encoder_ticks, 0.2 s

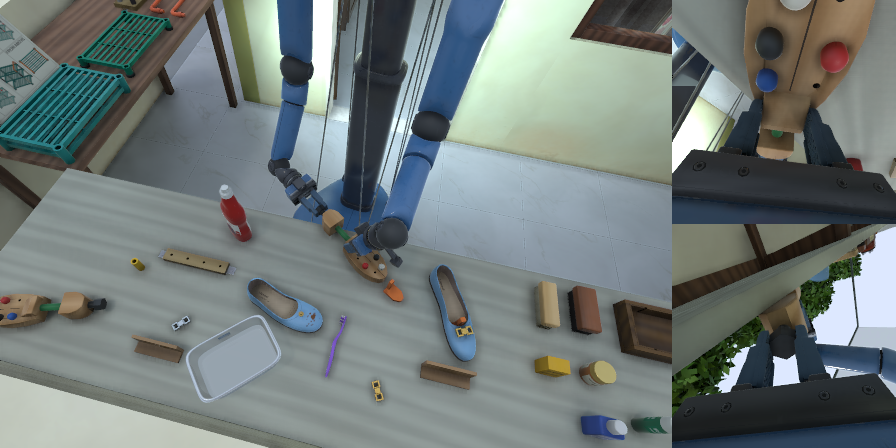R joints 3 -5 43 112 -74 -136, 366 -33 28, 50 86 0, -85 50 16, 27. L joints -2 12 73 24 -98 -118, 453 115 53, -23 -39 -89, 86 -51 1, 48. Torso joints 842. Base. Camera 941 181 980, -49 -13 -86, -34 94 5
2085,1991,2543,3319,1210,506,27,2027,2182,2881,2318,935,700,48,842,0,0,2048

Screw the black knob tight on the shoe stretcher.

2085,1993,2539,3320,1209,609,0,2027,2181,2883,2316,935,699,38,842,0,0,2048
